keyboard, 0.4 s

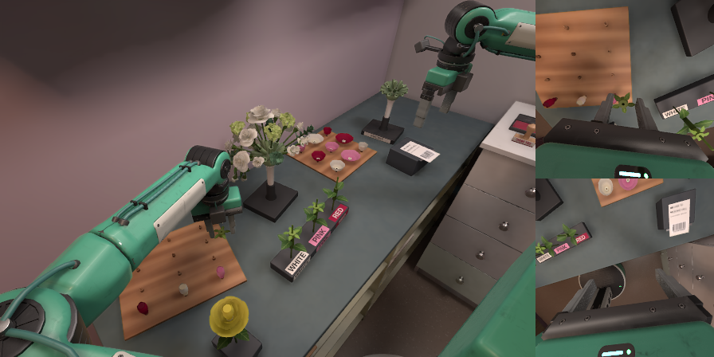R 408 351 639, 0 100 0, 81 0 59, 110. L -131 548 440, 0 100 1, 97 0 23, 40. Base. Camera 687, -2 65 76, 100 3 0

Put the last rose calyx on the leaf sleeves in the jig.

L> d80 r47 q5 x5
